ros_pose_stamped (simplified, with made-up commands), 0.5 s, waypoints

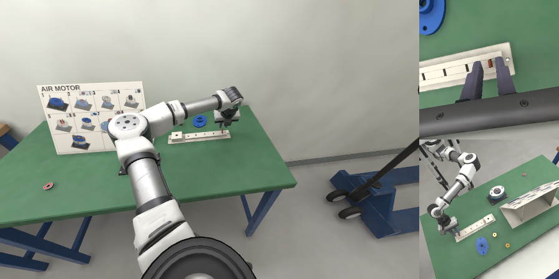R 843 -180 74, 43 0 -90, -2 -100 0, 20. Camera 251 -13 548, 72 -12 -69, -16 -99 0
pose: {position: {x: 0.8428, y: -0.1799, z: 0.0736}, orientation: {x: 0.975, y: -0.008, z: 0.221, w: 0.001}}
gripper: {position: 0.0196}

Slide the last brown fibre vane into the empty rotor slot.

pose: {position: {x: 0.8518, y: -0.1792, z: 0.0548}, orientation: {x: 0.976, y: -0.008, z: 0.217, w: 0.000}}
